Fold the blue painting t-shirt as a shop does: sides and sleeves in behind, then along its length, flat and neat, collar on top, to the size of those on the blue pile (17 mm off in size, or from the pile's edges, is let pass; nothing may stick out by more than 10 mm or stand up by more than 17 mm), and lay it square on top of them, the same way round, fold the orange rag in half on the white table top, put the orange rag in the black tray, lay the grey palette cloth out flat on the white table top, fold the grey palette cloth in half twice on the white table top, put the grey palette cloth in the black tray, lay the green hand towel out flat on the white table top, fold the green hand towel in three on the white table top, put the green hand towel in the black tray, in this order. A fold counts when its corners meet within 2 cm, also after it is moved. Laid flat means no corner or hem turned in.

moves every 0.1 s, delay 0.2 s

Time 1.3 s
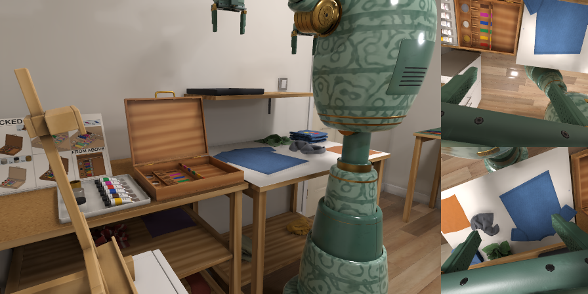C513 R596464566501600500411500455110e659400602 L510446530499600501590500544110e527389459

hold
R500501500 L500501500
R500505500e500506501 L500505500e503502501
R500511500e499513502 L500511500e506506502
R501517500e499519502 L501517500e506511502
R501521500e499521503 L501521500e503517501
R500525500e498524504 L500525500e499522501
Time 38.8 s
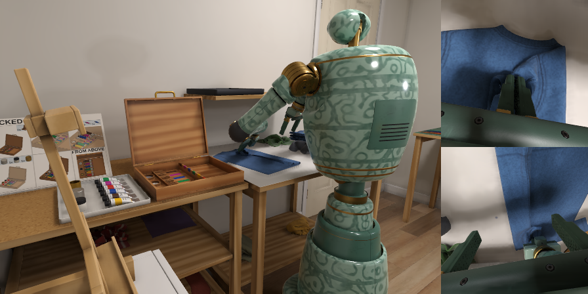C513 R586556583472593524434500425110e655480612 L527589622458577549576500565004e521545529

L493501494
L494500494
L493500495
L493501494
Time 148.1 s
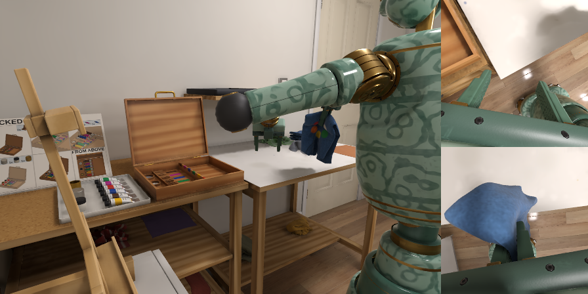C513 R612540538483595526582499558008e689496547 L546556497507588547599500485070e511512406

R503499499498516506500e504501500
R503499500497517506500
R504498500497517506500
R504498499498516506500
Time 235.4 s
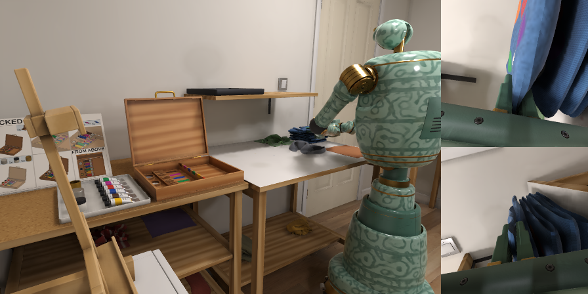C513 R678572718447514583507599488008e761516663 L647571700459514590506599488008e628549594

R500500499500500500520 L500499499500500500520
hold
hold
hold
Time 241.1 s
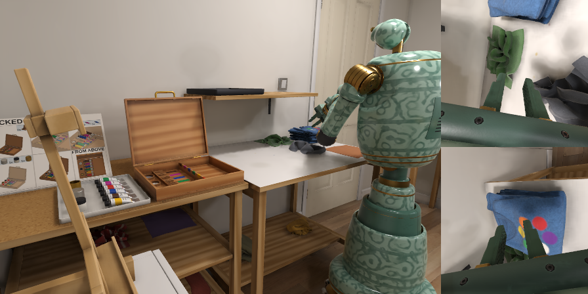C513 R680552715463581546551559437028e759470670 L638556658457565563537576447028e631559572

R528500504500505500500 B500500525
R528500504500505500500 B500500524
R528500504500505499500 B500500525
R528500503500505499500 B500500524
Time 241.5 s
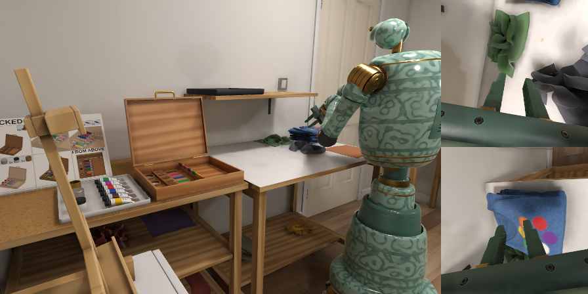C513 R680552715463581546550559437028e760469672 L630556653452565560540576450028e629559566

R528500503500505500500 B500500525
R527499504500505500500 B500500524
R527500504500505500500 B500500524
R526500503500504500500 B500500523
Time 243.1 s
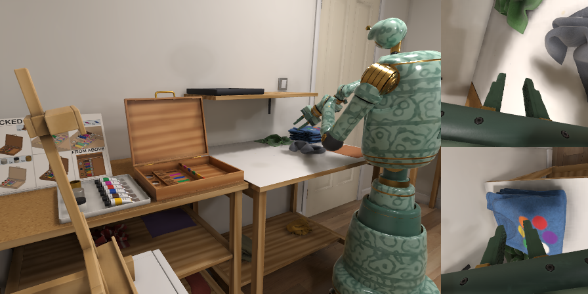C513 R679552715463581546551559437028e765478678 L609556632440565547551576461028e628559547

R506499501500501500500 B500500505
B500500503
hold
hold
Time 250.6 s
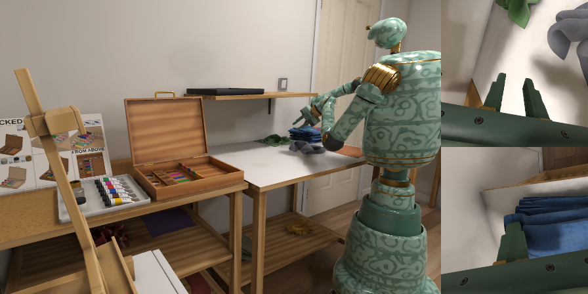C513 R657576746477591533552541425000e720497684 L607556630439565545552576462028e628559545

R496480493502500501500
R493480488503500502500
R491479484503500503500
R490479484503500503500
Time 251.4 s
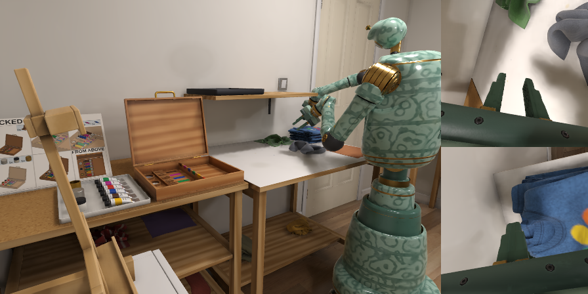C513 R651558737472587540549549428000e728486685 L607556630439565545552576462028e628559545

R494487491
hold
hold
hold
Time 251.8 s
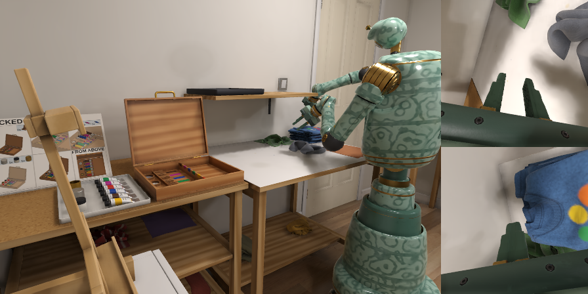C513 R648552732470585544548553430000e730482685 L607556630439565545552576462028e628559545

R488504495
R476509490501499501500
R470512487
R471511488501500501500
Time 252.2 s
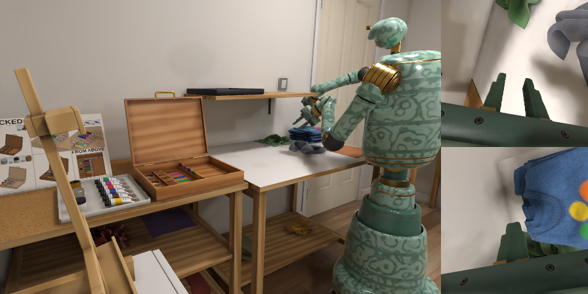C513 R645553731470585544548553430000e728482685 L607556630438564545552576462028e628559545

R472510488
R471510488501500501500
R471511488
R473511489501500501500
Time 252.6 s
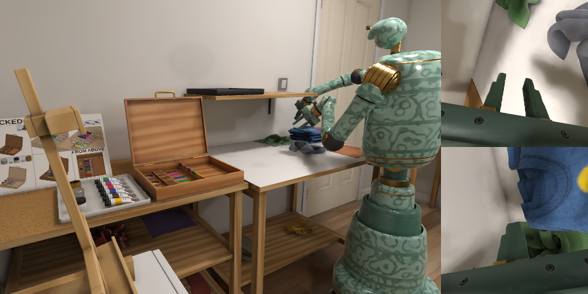C513 R633558726469584545548554431000e716485683 L607556630439565545552576462028e628559545

R480513491
R486514493501500500500
R485507493
R485507491
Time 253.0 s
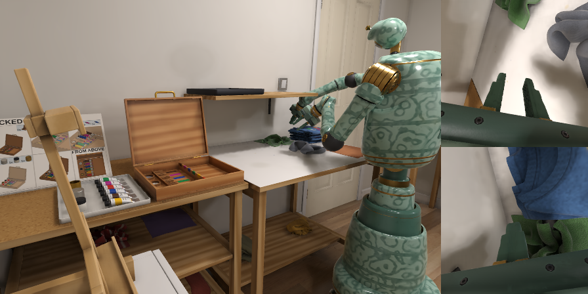C513 R624566723469584545548555431000e706490680 L607556630439565545552576461028e628559545

R485509490
R487512491
R493512496
R499512500
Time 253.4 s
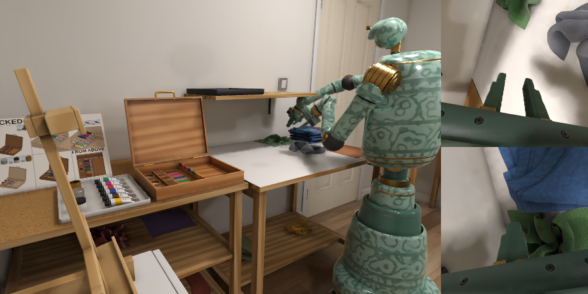C513 R618570720468583546547556432000e700494678 L607556630438565545552576462028e628559545

R501511502
R501511500
R500510500
R500509500
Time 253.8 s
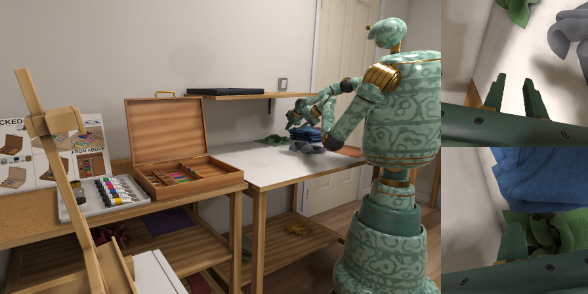C513 R617576720468583546547556432000e697498676 L607556630439565545552576462028e628559545

R501505501
hold
hold
R500500499
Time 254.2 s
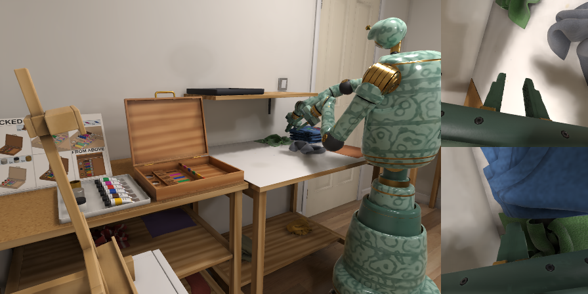C513 R617579720468583546547556432000e697501675 L607556630439565545552576462028e628559545

R500500500
R502499501
R505498502
R506498503e504495503
R506499504e504495502
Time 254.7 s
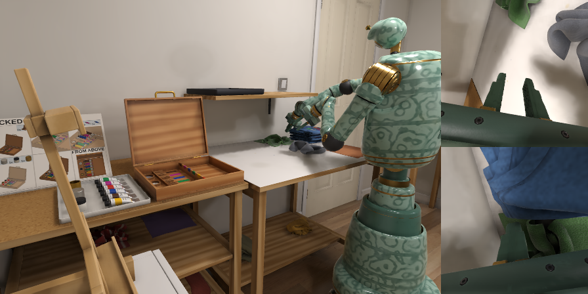C513 R617579720468583546547556432000e697501675 L607556630439565545552576462028e628559545

R506499504
R506499503
R506499503
R505498503
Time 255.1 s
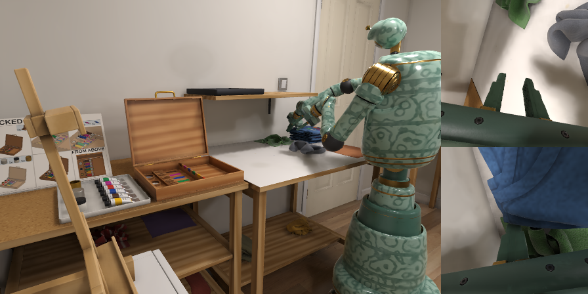C513 R620579722468583546547556432000e699499676 L607556630439565545552576462028e628559545

R501492500
R499487498
R502485498501499501500
R507486500501497501500
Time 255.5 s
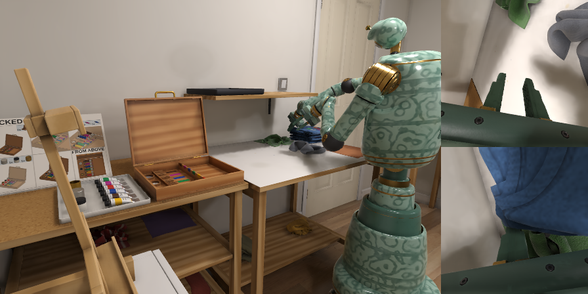C513 R622578723468583546547556432000e700498677 L607556630439565545552576462028e628559545

R510487501501497501500
R511486501501497501500
R511487500501497501500
R510487500501497501500
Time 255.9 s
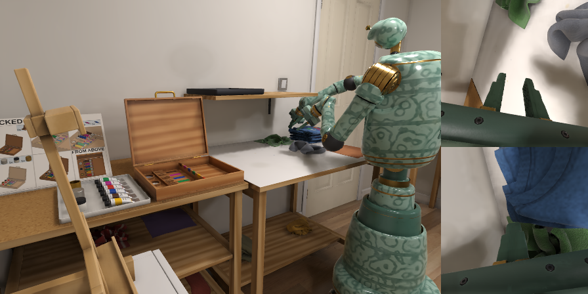C513 R624572723466582546549557434000e705494680 L607556630439565545552576462028e628559545

hold
R502497500
hold
hold
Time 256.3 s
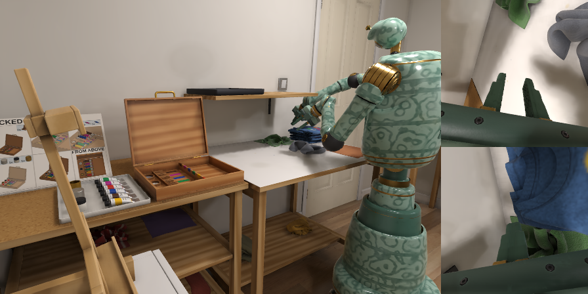C513 R628567723463581546550559437000e712491682 L607556630439565545552576462028e628559545

R497504504497501497500
R494509508494502495500
R491512509493502494500
R492512508493502495500
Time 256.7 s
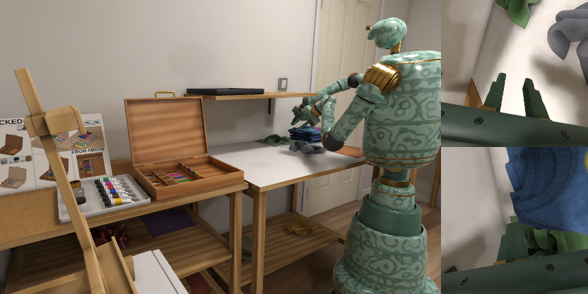C513 R627568724465582545551557435000e710492682 L607556630439565545552576462028e628559545

R496511504496501497500
R500511501
R501511500
R501511500
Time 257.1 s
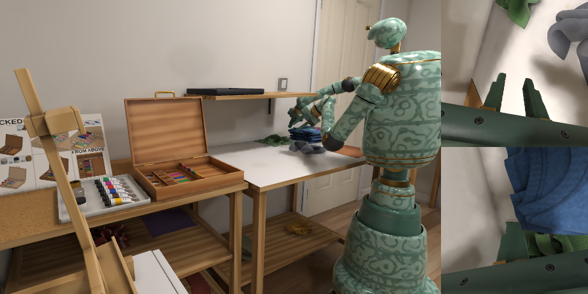C513 R624573727472588537553547429000e701498678 L607556630439565545552576462028e628559545

R501507499
R500502499
hold
hold
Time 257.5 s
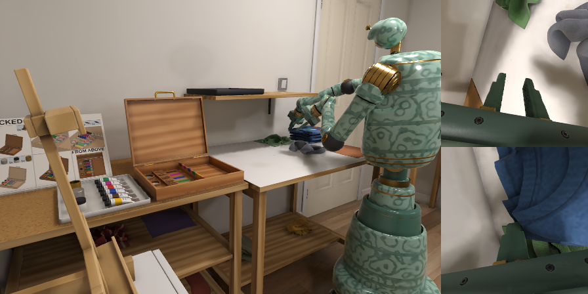C513 R624577727472588538553547430000e700500677 L607556630439565545552576462028e628559545

hold
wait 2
R502501501
R504501502
R505501503
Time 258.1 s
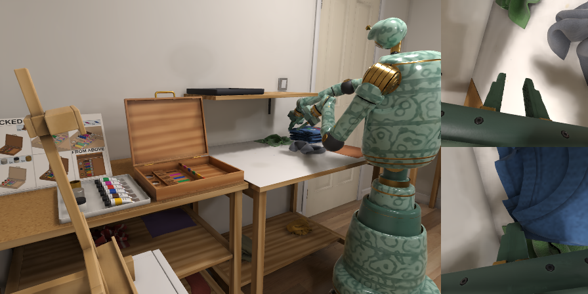C513 R624577727472588538553547430000e700500677 L607556630439565545552576462028e628559545

R506501503
R506501503
R506500503
R504494502e502493502
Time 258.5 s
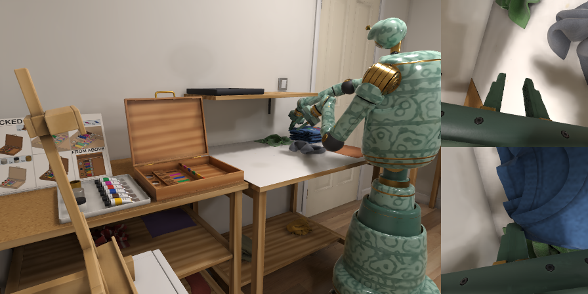C513 R626577728471588538553547430000e701500678 L607556630439565545552576462028e628559545

R502487501
R501481500
R502481500
R510482502
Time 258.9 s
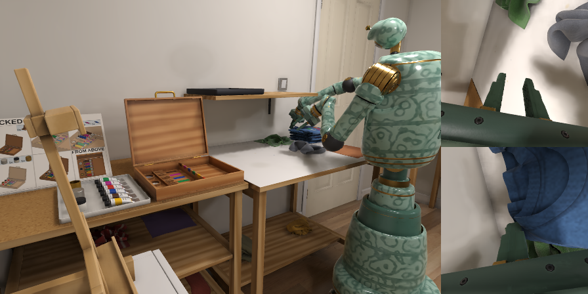C513 R627574728472588538553547430000e703498679 L607556630439565545552576462028e628559545

R519483505500501500500
R524484507
R524484506499501500500
R524484506
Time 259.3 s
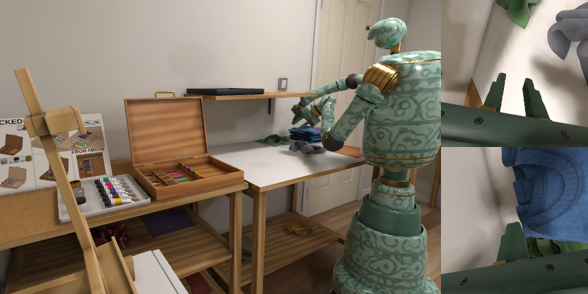C513 R632566730472588538553547429000e708493681 L607556630439565545552576462028e628559545

R522485506500501500500
R514490504e513491502
hold
hold
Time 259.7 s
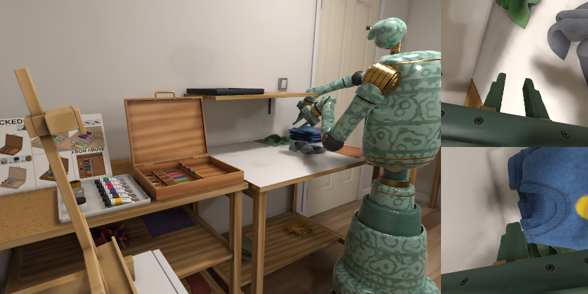C513 R642560733472588538552547428000e719488684 L607556630439565545552576462028e628559545

hold
R512501492502500501500
R523503483504501502500
R528503478504501503500
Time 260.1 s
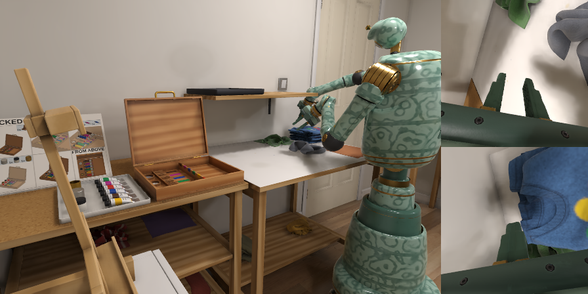C513 R642560733472588538552547429000e720487684 L607556630439565545552576462028e628559545

R527503478504500504500e540504502
R526503480504500503500e539507500
R525504480504501503500
R518506479
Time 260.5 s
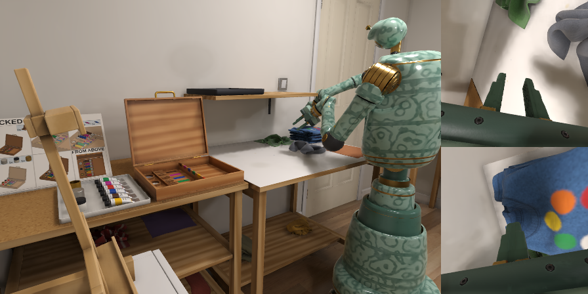C513 R654561724469584544549554432000e734486686 L607556630439565545552576462028e628559545

R511511477
R506512477
R505512479
R503511487
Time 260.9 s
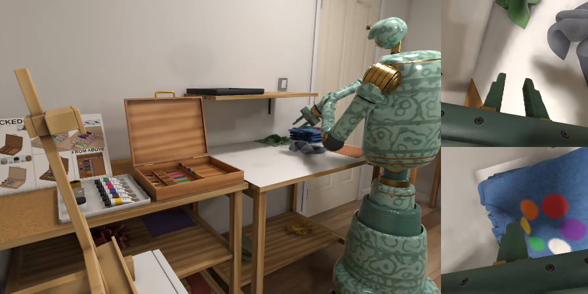C513 R661564715467582547547557433000e745489685 L607556630439565545552576462028e628559545

R501510495
R499510499
R499510499
R499509499
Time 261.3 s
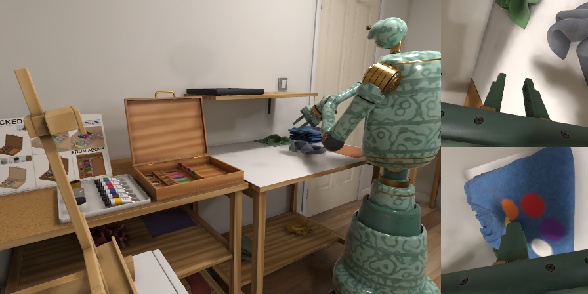C513 R662569710467582547547557433000e745491685 L607556630439565545552576462028e628559545

R500508499
R500505500
hold
hold
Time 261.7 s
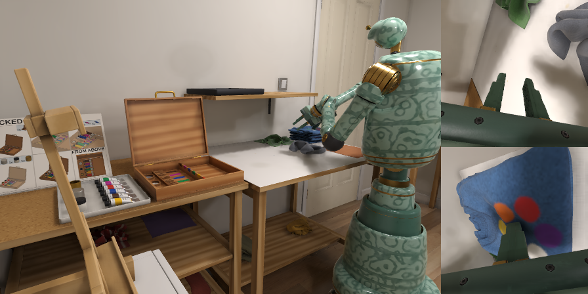C513 R662573710467582547547557433000e743493685 L607556630439565545552576462028e628559545

hold
R499500501
R498500503
R498500503
R498500503
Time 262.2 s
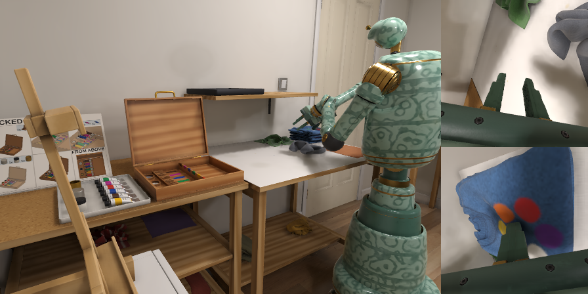C513 R661574711467582547547557433000e743493685 L607556630439565545552576462028e628559545

R498500503
R498500504
R498500504
R498500504
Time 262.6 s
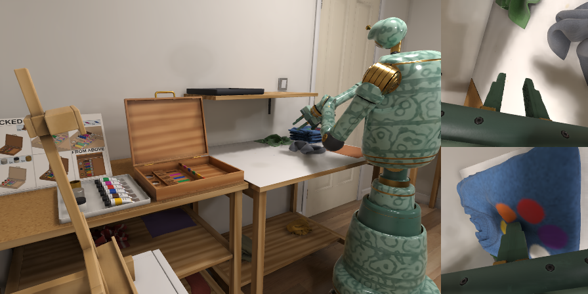C513 R660574712467582547547557433000e742493685 L607556630439565545552576462028e628559545

R497500503
R498500503
R499500502
hold
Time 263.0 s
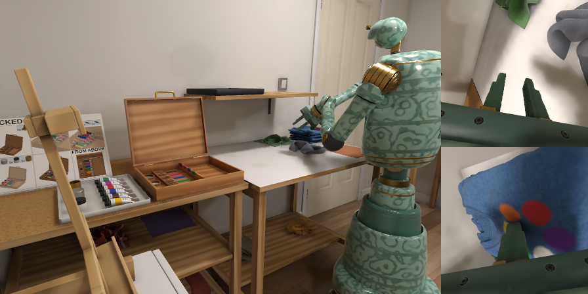C513 R659574714467582547547557433000e741493685 L607556630439565545552576462028e628559545

hold
R500501500
R500502500
R500503500
R500503499
